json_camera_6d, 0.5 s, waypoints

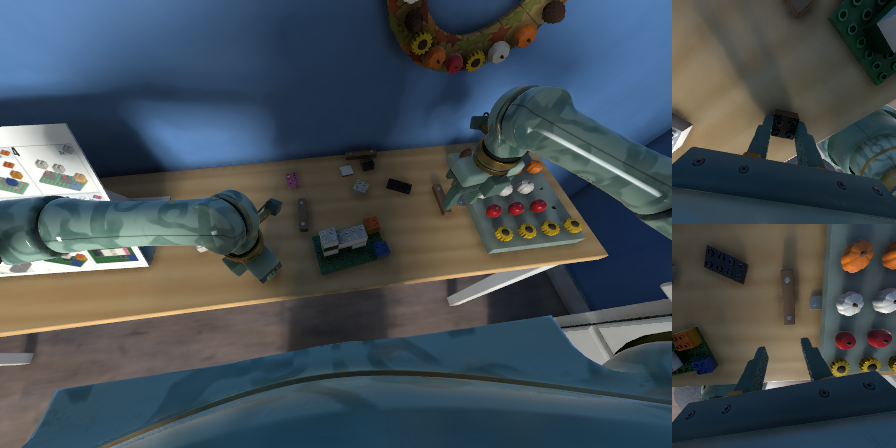R 268 -52 524, 0 47 88, 96 -24 13, 46. L -156 95 526, 0 47 88, 73 60 -32, 30. Base. Camera 529, 0 -47 -88
{"right": {"position": [0.268, -0.052, 0.524], "rotation": [-0.278, -0.848, 0.451, 0.961, -0.245, 0.132], "gripper": 0.046}, "left": {"position": [-0.156, 0.095, 0.526], "rotation": [0.679, -0.649, 0.343, 0.734, 0.598, -0.323], "gripper": 0.030}, "base": [0.000, 0.000, 0.000]}

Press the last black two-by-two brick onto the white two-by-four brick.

{"right": {"position": [0.268, -0.052, 0.524], "rotation": [-0.278, -0.848, 0.451, 0.961, -0.245, 0.132], "gripper": 0.047}, "left": {"position": [-0.152, 0.076, 0.493], "rotation": [0.708, -0.625, 0.330, 0.707, 0.622, -0.336], "gripper": 0.000}, "base": [0.000, 0.000, 0.000]}
